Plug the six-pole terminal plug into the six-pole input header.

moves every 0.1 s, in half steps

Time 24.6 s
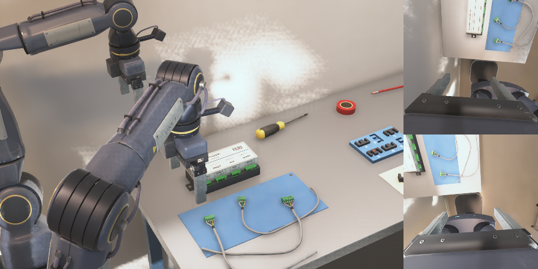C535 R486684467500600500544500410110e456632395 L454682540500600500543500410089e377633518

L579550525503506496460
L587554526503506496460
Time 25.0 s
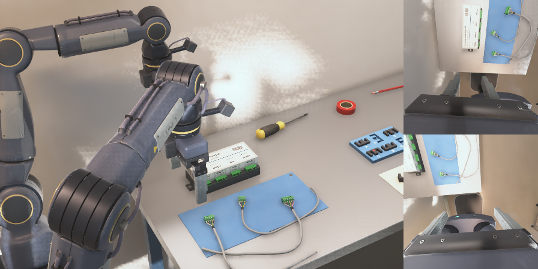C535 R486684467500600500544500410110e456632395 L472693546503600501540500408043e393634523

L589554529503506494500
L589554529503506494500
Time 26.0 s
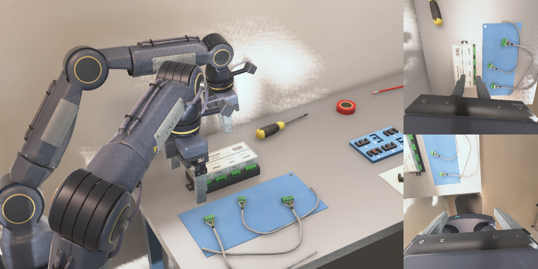C535 R486684467500600500544500410110e456632395 L508716558508600502533500406024e429651532

hold
hold
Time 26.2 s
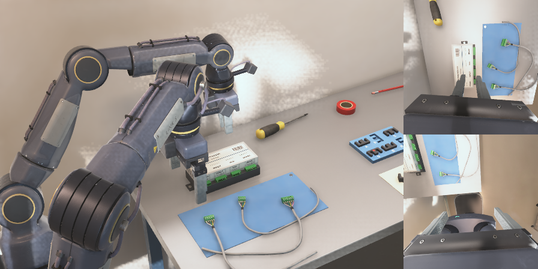C535 R486684467500600500544500410110e456632395 L508716558508600503533500406024e429651531

hold
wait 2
L496496497
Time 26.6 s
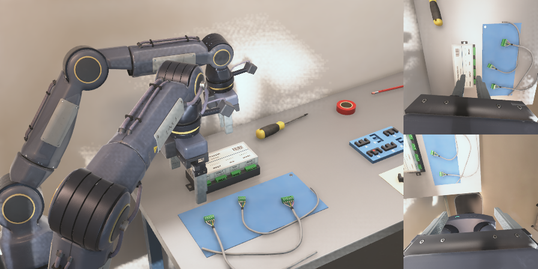C535 R486684467500600500544500410110e456632395 L508716558509600503533500406024e429651531

hold
L498498498
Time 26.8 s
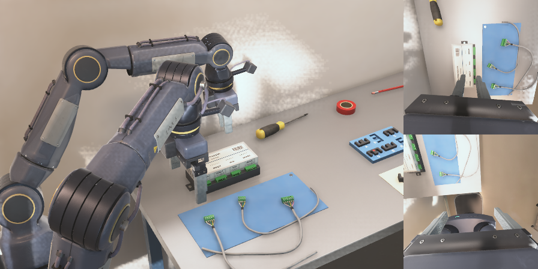C535 R486684467500600500544500410110e456632395 L508715558509600503533500406024e428651531

hold
L505502495
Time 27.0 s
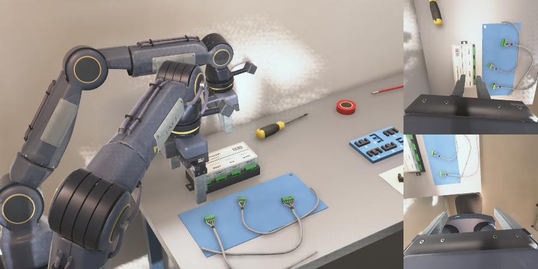C535 R486684467500600500544500410110e456632395 L508715558509600503533500406024e429651531

L523512483500502498500
L544526469
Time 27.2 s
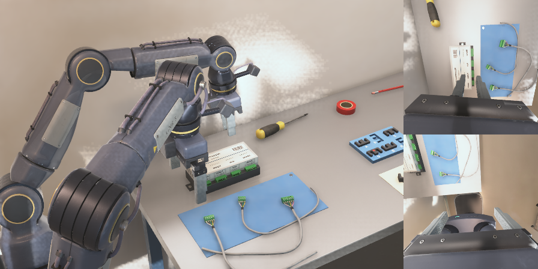C535 R486684467500600500544500410110e456632395 L511717556509600503533499405024e430652531

L562538457502504498500
L573544451503504496500
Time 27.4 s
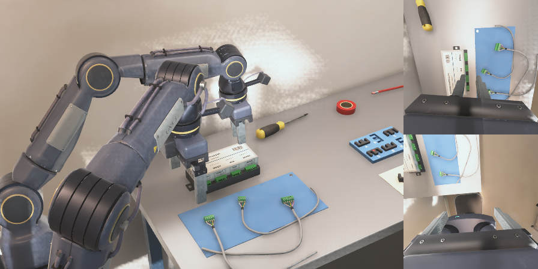C535 R486684467500600500544500410110e456632395 L518722551510599503531500405024e435655530

L575546447501504496500
L573548449501506494500
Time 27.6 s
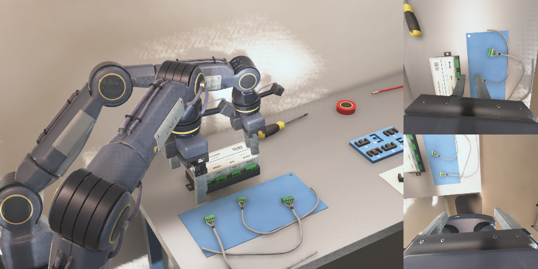C535 R486684467500600500544500410110e456632395 L527727546511599503530500405024e442660527

L573552453501506494500
L571554453503506494500
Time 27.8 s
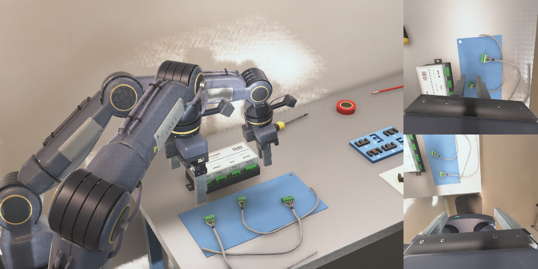C535 R486684467500600500544500410110e456632395 L534733541513599503528500404024e448665525

L566558454503508494500
L561560459503508492500
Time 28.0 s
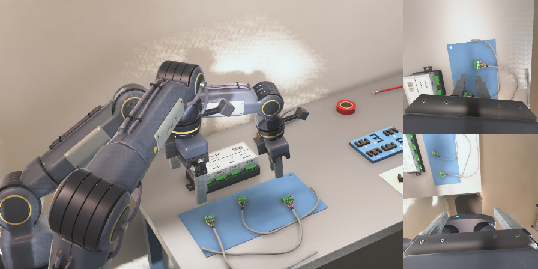C535 R486684467500600500544500410110e456632395 L542739536515599504525500403024e454672521

L545554471501508492500
L525542484501506494500
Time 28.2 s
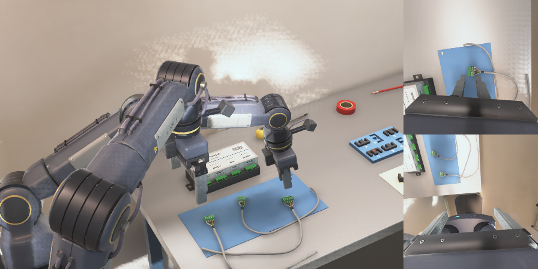C535 R486684467500600500544500410110e456632395 L546745533517598504522500403024e458677519

L509526493501504496500
L500514498
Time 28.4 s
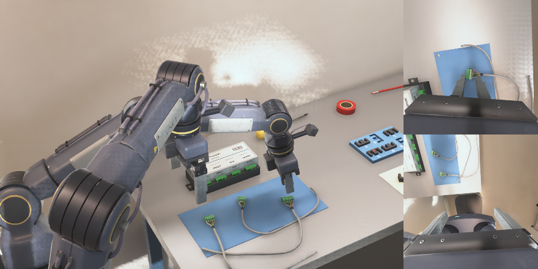C535 R486684467500600500544500410110e456632395 L547747533518598504521500402024e459679519

hold
L498498500
hold
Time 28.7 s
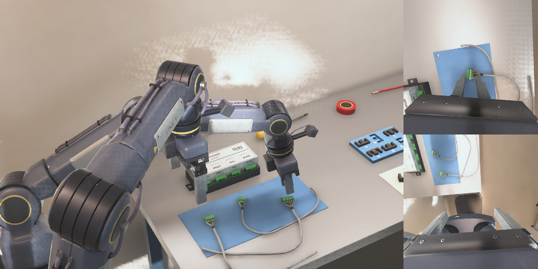C535 R486684467500600500544500410110e456632395 L547747533518598504521500402024e459679519

hold
L498510500
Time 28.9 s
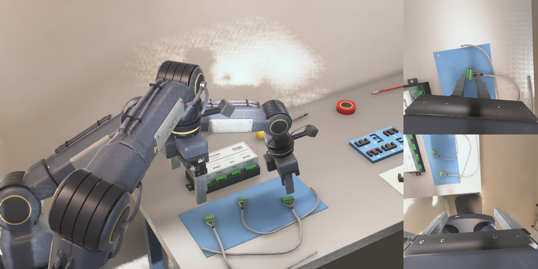C535 R486684467500600500544500410110e456632395 L547747533518598504521500402024e459679519

L498522500500498498500
L498532500
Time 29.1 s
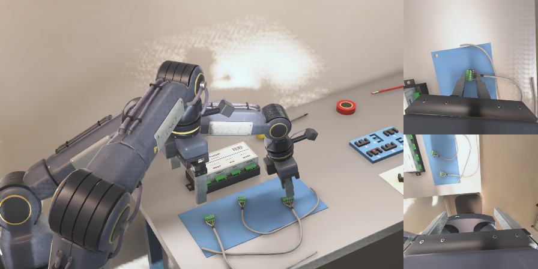C535 R486684467500600500544500410110e456632395 L547751533519598504522500402024e459679519

L498532500
L498528500
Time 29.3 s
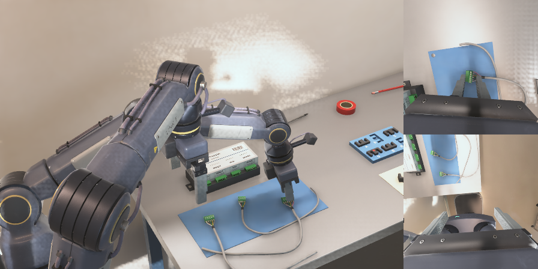C535 R486684467500600500544500410110e456632395 L547754533519598504522500402024e460680520

L498520500
hold
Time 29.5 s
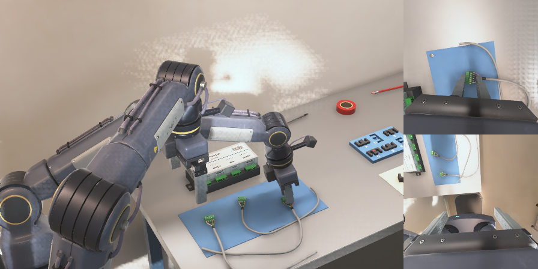C535 R486684467500600500544500410110e456632395 L547756533519598504522500402024e460681520

hold
L498498500
L498498500500500500475
hold
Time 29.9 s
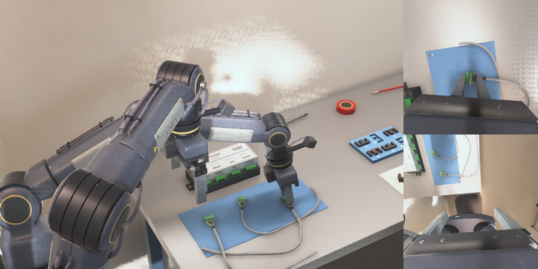C535 R486684467500600500544500410110e456632395 L547756533519598504522500402024e460681520

hold
hold
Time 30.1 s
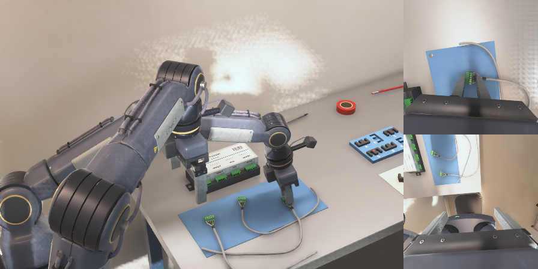C535 R486684467500600500544500410110e456632395 L547756533519598504522500402022e460682520

hold
hold
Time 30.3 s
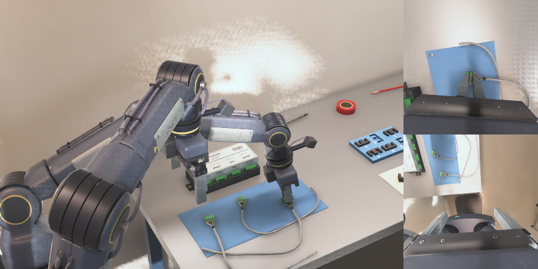C535 R486684467500600500544500410110e456632395 L547756533519598504522500402009e460681520

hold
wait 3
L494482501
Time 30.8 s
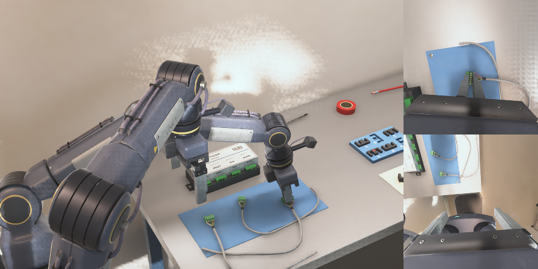C535 R486684467500600500544500410110e456632395 L547756533519598504522500402009e460681520

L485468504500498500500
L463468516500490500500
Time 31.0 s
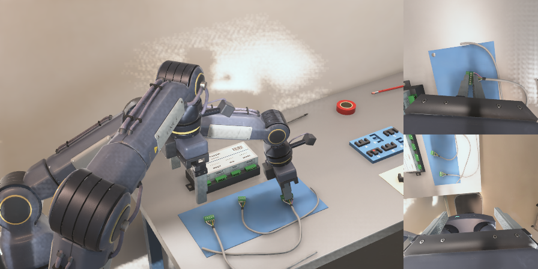C535 R486684467500600500544500410110e456632395 L546753533519598504523500403009e459679520

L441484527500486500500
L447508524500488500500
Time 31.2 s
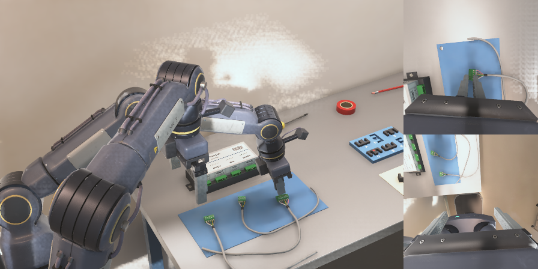C535 R486684467500600500544500410110e456632395 L540751536519598506528500404010e454672523

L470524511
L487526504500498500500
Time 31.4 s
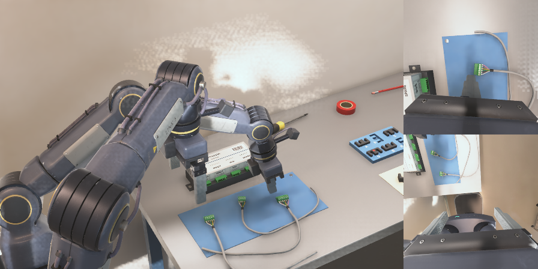C535 R486684467500600500544500410110e456632395 L537754538518598506530500405000e453671524

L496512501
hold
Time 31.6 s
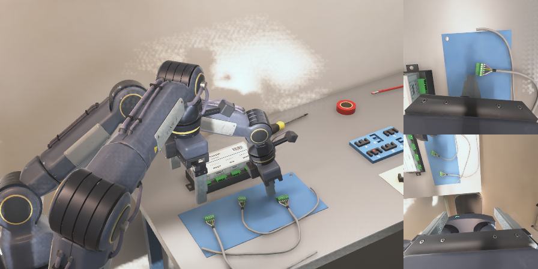C535 R486684467500600500544500410110e456632395 L536756538519598506530500405000e452671524

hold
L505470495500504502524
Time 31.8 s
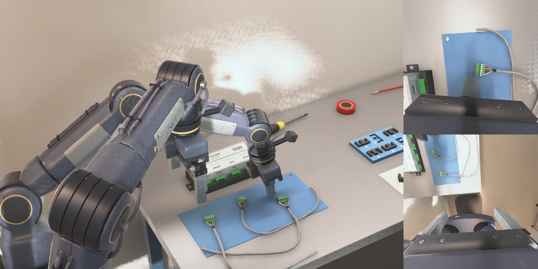C535 R486684467500600500544500410110e456632395 L537756538519598506530500405000e452671524

L513446492499506504500
L527452484499510506500
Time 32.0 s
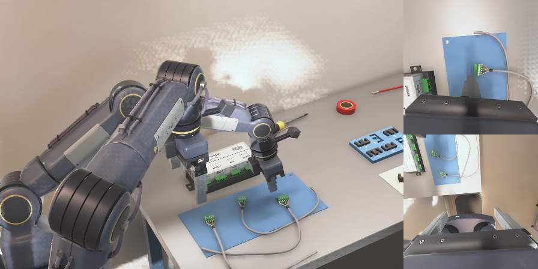C535 R486684467500600500544500410110e456632395 L538750537518598505528500404000e453671523

L533478481499512506500
L527494484497510504500
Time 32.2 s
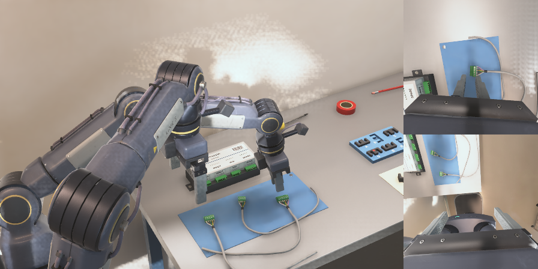C535 R486684467500600500544500410110e456632395 L542748535515599504524500403024e456675521

L513498492
L502500498500500500500
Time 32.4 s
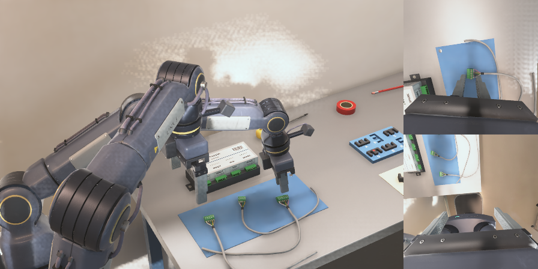C535 R486684467500600500544500410110e456632395 L544748534515599503522500402024e458678521

hold
hold
